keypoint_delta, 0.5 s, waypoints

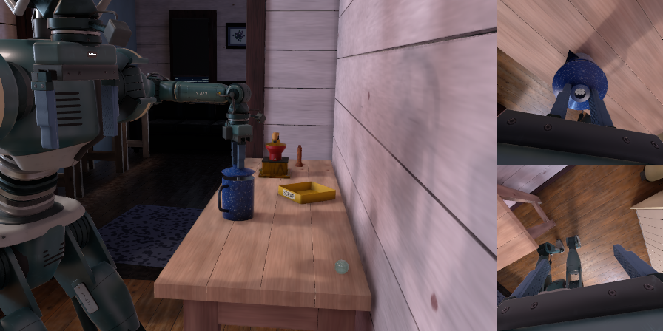R -229 95 659, 0 100 0, -37 0 -93, 110. L -28 292 1414, 0 100 0, 39 0 -92, 32. Base. Camera 460, 0 21 98, 100 -1 0

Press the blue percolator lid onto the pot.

R500500500 L500520500488500529512500471 B500500500
